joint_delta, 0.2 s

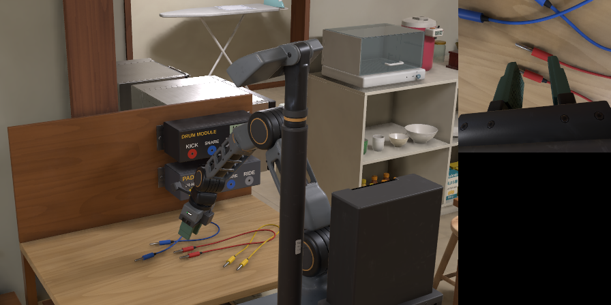R joints -9 27 109 21 25 -39, 550 105 74, 32 20 -92, 51 -86 -1, 34. Torso joints 438. Base. Camera -1197 964 987, 82 -47 -33, -49 -87 0

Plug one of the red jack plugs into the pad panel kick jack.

R534505493585552269500 B500500500
